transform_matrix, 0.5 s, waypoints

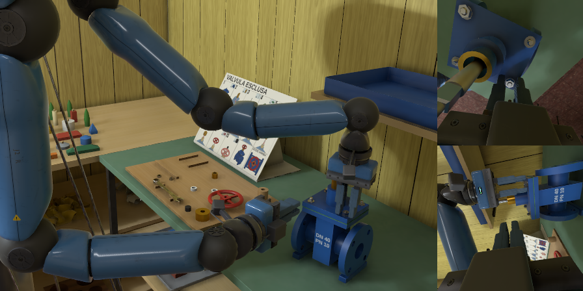R 521 -16 1001, 68 73 0, 0 0 -100, 7. L 656 59 960, 0 4 -100, 86 -50 -2, 19. Base. Camera 373 -938 1497, 0 93 -37, 100 1 2
right matrix: 0.733 0.004 0.681 0.521 -0.681 -0.001 0.733 -0.016 0.004 -1.000 0.002 1.001; gripper: 0.007
left matrix: 0.503 0.864 -0.005 0.656 0.864 -0.503 0.038 0.059 0.030 -0.023 -0.999 0.960; gripper: 0.019
base: 0.000 0.000 0.000

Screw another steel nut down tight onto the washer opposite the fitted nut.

right matrix: 0.732 0.005 0.681 0.521 -0.681 -0.001 0.732 -0.016 0.004 -1.000 0.002 1.002; gripper: 0.009
left matrix: -0.485 0.875 -0.005 0.655 0.874 0.485 0.034 0.059 0.032 0.012 -0.999 0.960; gripper: 0.000
base: 0.000 0.000 -0.001
